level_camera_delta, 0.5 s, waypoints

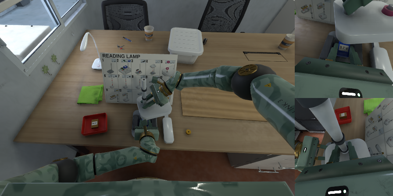R -16 555 367, -76 61 -20, -26 -1 96, 25. L -12 641 303, -8 53 85, 99 12 2, 35. Base. Head 0 54. Camera 680, 0 81 59, 100 0 0

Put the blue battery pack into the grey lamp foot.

R500500500500500500475 L498507502486501486492 B500500500 E501500
